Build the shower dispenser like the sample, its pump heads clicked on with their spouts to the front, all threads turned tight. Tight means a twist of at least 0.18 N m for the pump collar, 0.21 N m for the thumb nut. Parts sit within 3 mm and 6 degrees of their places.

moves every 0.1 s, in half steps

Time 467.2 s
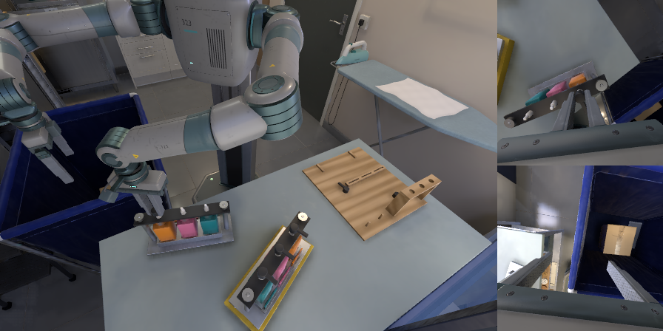C548 R350644373500600500454500589128e311566447 L431653335500600500400500509022e512562339

L499504504500500500500
L501504504500506500500
L503506505
L502506507499500502500
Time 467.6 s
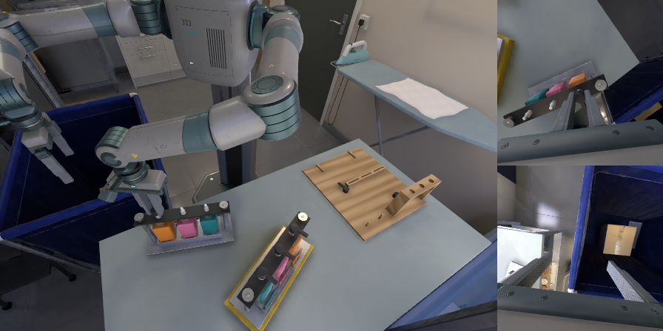C548 R350644373500600500454500589128e311566447 L430653335500600500400500510022e512562339

L504504508500494500500
L504504508
L504504508502500501500
L504504506502506501500
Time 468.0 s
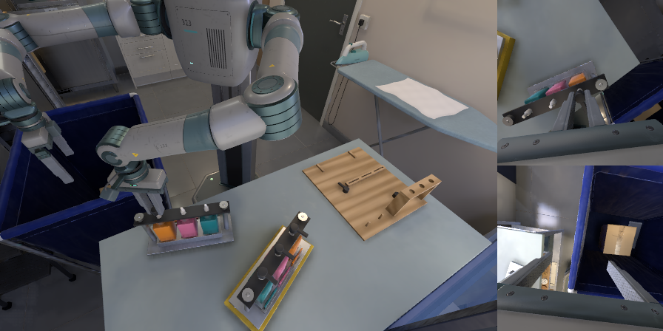C548 R350644373500600500454500589128e311566447 L430653335500600500400500507022e512562339

L504506506
L505506504500506500500
hold
L503506503500502500500
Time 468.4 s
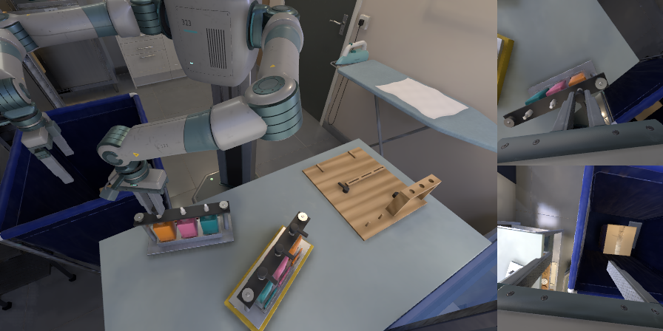C548 R350644373500600500454500589128e311566448 L431653336500600500401500510022e513562339

hold
hold
L503514503502498501500
L503522503502494501500
L505530504
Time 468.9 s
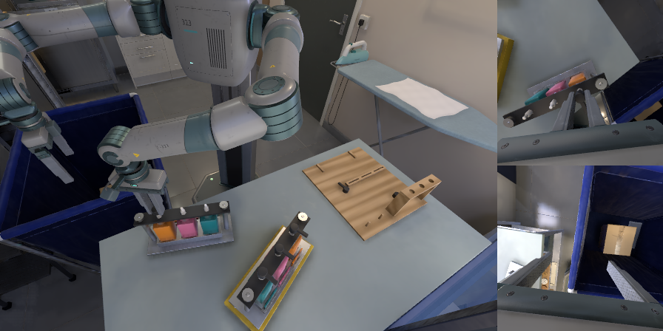C548 R350644373500600500454500589128e311566447 L431653336500600500400500509022e513562339

L504536506
L504532506
hold
hold
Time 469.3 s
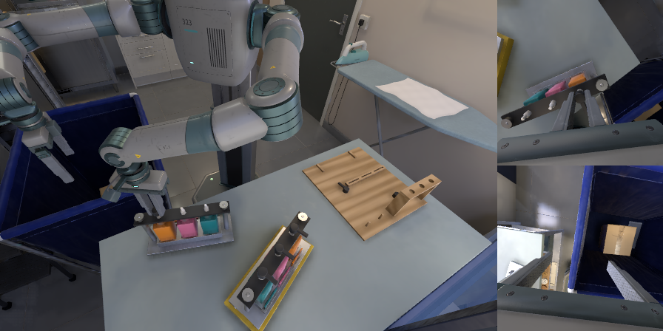C548 R350644373500600500454500589128e311566447 L431654335499600499400499508023e513563339

hold
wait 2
L504520508
L504512508
L504506508
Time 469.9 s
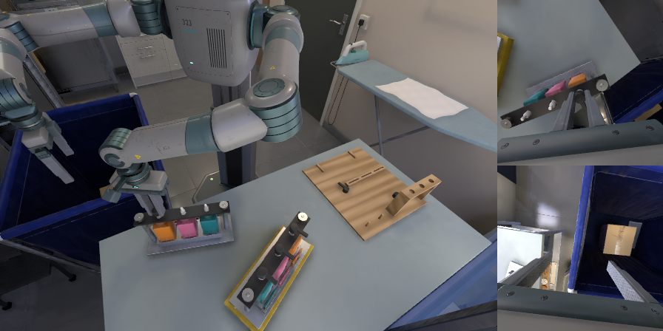C548 R350644373500600500454500589128e311566447 L431654335500600499400500508022e513563339

L504500508
L504498508
L503498505502498501500
hold
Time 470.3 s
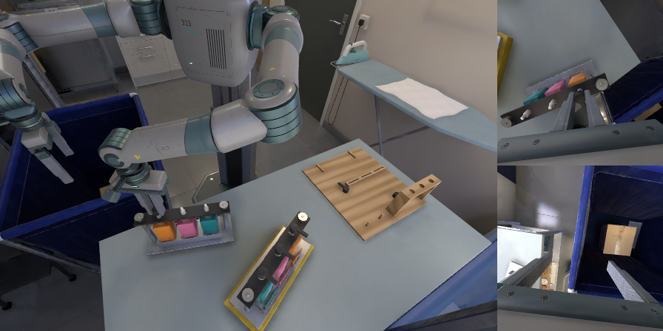C548 R350644373500600500454500589128e311566448 L431654336500600500400500508022e513563339

L503498503
hold
hold
L503496503
L503494503
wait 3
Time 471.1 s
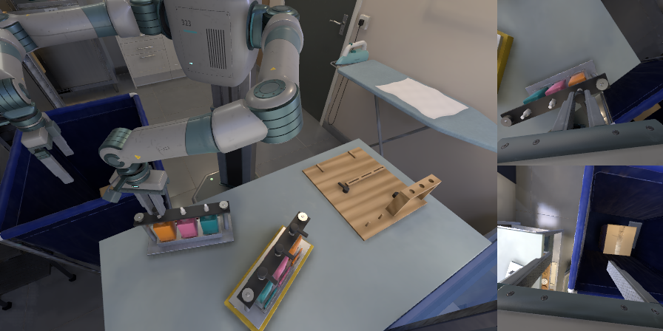C548 R350644373500600500454500589128e311566448 L431654336500600500400500507022e513563339

L501500503500500500514
L501506503
hold
hold
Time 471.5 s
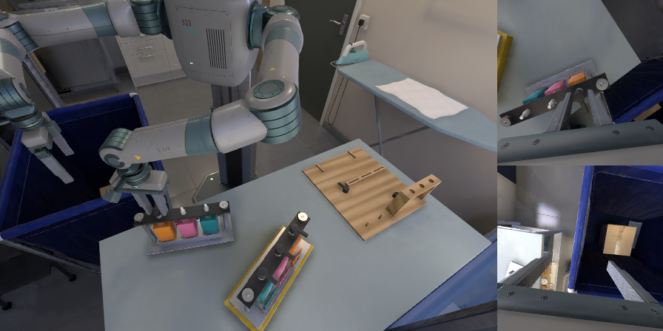C548 R350644373500600500454500589128e311566448 L431655336500600500400500507036e513563339

hold
L504500501
hold
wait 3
L502474501
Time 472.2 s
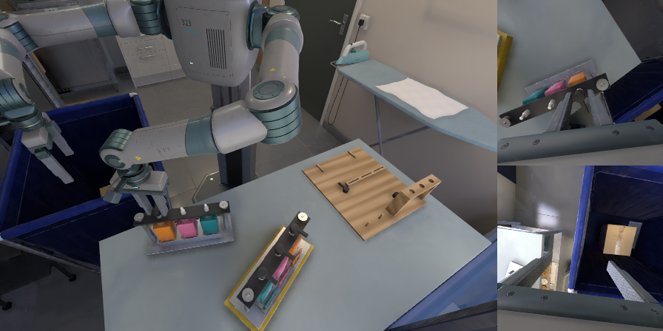C548 R350644373500600500454500589128e311566448 L431655336500600500400500507036e513564339

L506446500e503468497
L522412497e524446497
L547398490498500499510e547438497
L583416483498498499500e581446497
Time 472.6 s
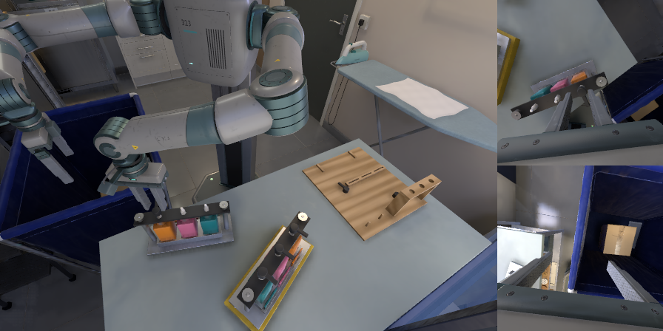C548 R350644373500600500454500589128e311566448 L433645335500600500400500507046e516557339

L616448475498496499500e608462500
L636474469497496501500
L646488466496496501500
L650492467496496499500
